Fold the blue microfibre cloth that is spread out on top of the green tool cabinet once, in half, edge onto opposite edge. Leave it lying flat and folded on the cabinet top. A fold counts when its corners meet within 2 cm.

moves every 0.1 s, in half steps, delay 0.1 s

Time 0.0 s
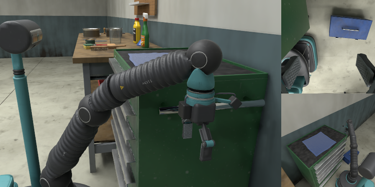C519 R531584379500600500522500402096e460576422

hold
R500494500e500496500
R500482500e500482500
R500466500e500466500
R500454500e503460498
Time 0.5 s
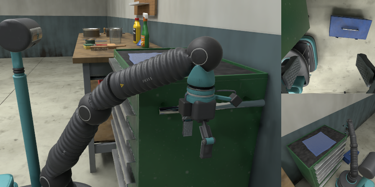C519 R531580379500600500522500402096e460572422

R500446500e505460497
R500448500e502458499
R500452500e500454500
R500456500e498454501
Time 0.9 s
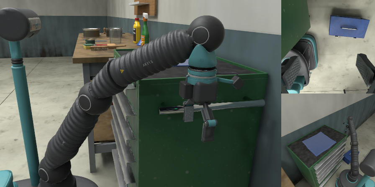C519 R531568379500600500522500402096e461563421

R500462500e495452503
R500476500e492460506
hold
hold
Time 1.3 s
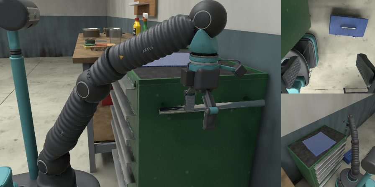C519 R531564379500600500522500402096e460555422

hold
hold
hold
R501480502502504489494
R500458503504508478485
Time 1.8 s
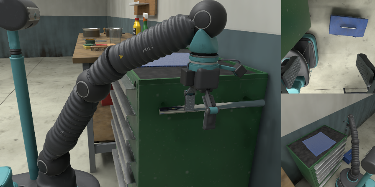C519 R531563379503600500521500402096e459555422

R496440501506510471500
R497432502506510467471
R496420508506508464500
R496412518504506465471
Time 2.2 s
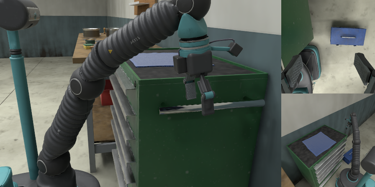C519 R531550380523597503514500401075e453552422

R496420542502504472500
R492434572499504481494
R493458593497502492500
R495480604497502500500
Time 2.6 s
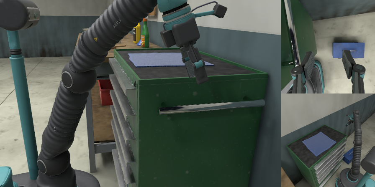C519 R529535391540592503511498401052e446546430

R497492610498500504500
R495492610497500507497
R496496608497500510500
R495496610499500508500
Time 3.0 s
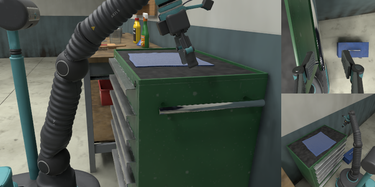C519 R529533414537593500510496401049e439543441

R496496608499500508500
R496496608499500508500
R497498610499500508500
R495498610499500506496
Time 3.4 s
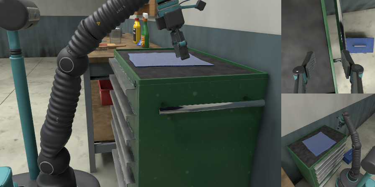C519 R528532438531595498510494401049e439542449

R496500608500500503500
R495498610500500503495
R496500608
R496500608500500500500
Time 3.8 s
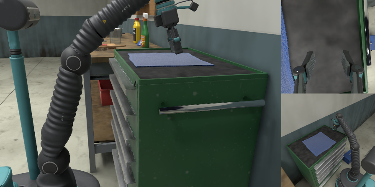C519 R527532462528596496510493401045e441543456

R496500608500500497500
R495502610501500494496
R493502608501500492500
R495504610500500490500
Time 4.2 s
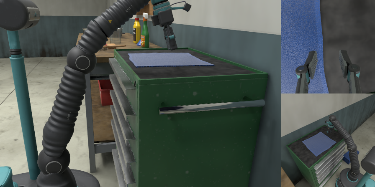C519 R526532485531595496509492401040e442544464

R496504608502500489500
R493504608502500486497
R493504608501500484500
R495504610501500484500
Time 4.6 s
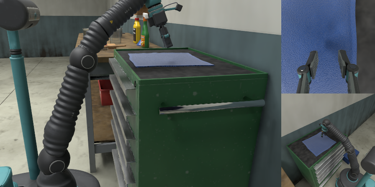C519 R524533509540592496508492401037e442545474

R495506610503500483500
R493506608503500480496
R493506608504500478500
R493508608503500476500
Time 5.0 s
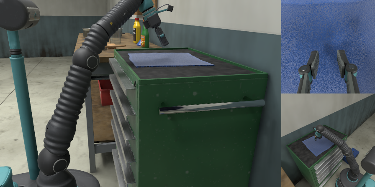C519 R523534532552585496506492401033e441548484

R494508605503500476500
R495508600504498478500
R495506580502498482500
R496504557502500486497
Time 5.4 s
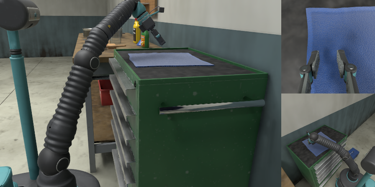C519 R522536556566575498505492400033e440552495

R498502531501500492500
hold
R500500500
hold
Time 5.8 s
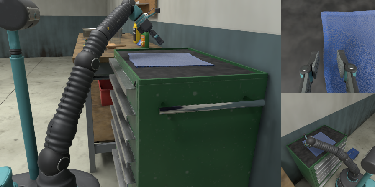C519 R521536560569572498505492400030e439553497

hold
hold
R503514500501500504500
R505530504500500507500
R506540505499500508500
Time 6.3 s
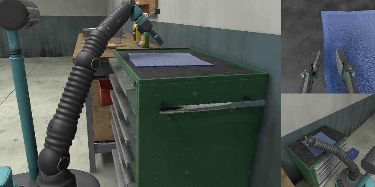C519 R522540560567574498505493400030e440552496

R505538504498500511500
R505536504498500511500
R505532504499500508500
R502520503
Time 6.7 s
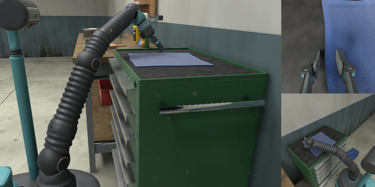C519 R523547561562578497506492401030e441553496

hold
hold
R500506500500500503500
R501510502501500504500
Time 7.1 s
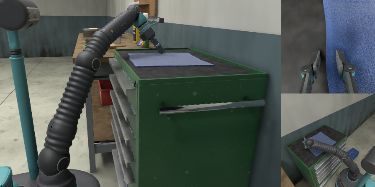C519 R523548561561579497506492401030e441553495

hold
hold
R502506499497500502494
R500502497497500502491
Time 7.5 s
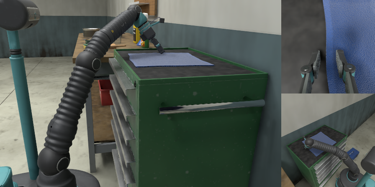C519 R523548561560580497506492400030e441553496

R501502494500498503500
R501502494503498500500
R501502494503498500500
R500502497506496501497
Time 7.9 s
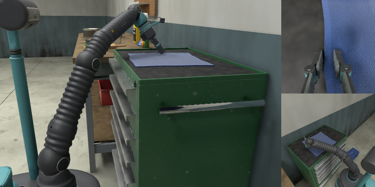C519 R523548560560580499507493400021e441552494

R502500496511490502500
R500496497518486502495
R501492494521484502500
R503490493520486503494
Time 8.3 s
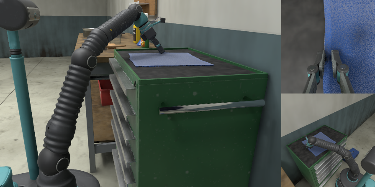C519 R523547560559580513516504401013e437547486

R501494492514490502500
R501500492508494501495
R500502490
R501504494
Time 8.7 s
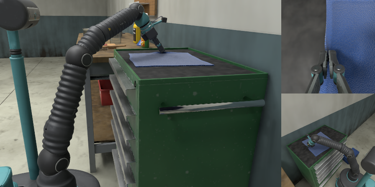C519 R524547558557580521521511403002e435545480

R499502496
R501498494504498499500
R502484482508494494500
R503474466510492490500
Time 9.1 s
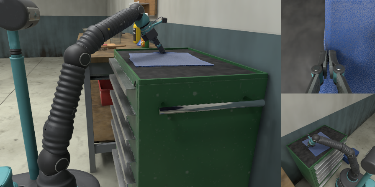C519 R524546556557578525523514404002e433544477

R504470453511494485500
R506476447507496483500
R505492442511492487500
R507508441513488498500
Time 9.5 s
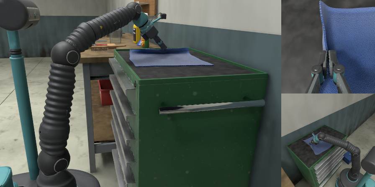C519 R525542544563569535530519407002e424540465

R507510444510490500500
R507508451
R504504470
R502502489
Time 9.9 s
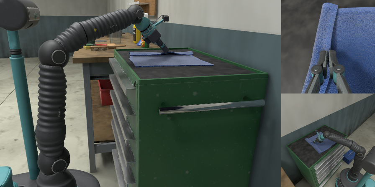C519 R526544535562568539533522408002e419538458

R500500500
hold
hold
hold
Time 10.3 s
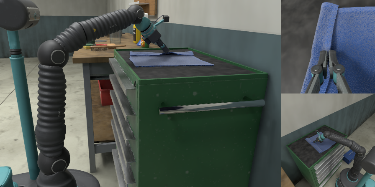C519 R526544535562568539533522408002e419538458

R502494479501500504500
R507490455500500510500
R511482436
R514480426499500506500
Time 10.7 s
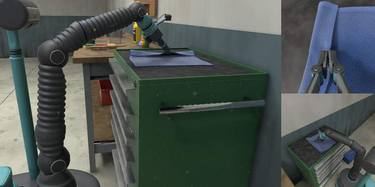C519 R528542527559571539532523408002e419538457

R511474419
R512476417
R512476417
R515482418
